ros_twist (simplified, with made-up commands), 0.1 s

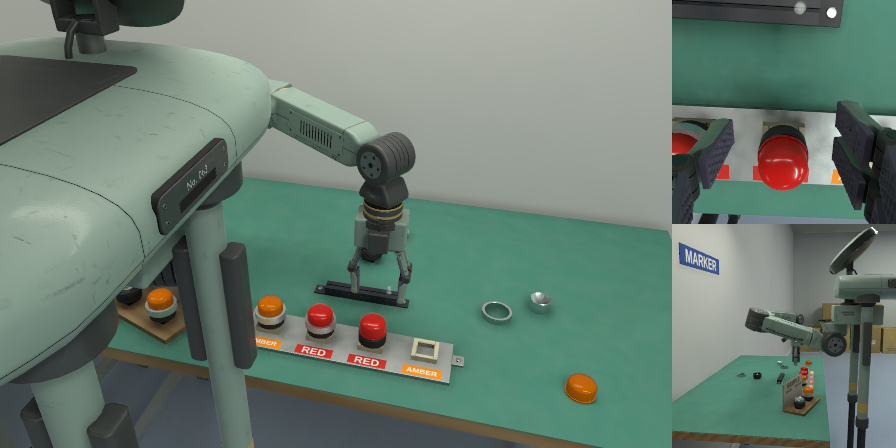R 415 -283 99, 0 0 -100, 5 -100 0, 68. Base. Camera -377 -400 716, 83 20 -52, 24 -97 1

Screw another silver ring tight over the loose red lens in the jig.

twist: {linear: {x: 0.233, y: 0.010, z: -0.024}, angular: {x: 0.00, y: 0.02, z: 0.22}}
gripper: {position: 0.068}
cmd_vel: {linear: {x: 0.000, y: 0.000}, angular: {z: 0.00}}
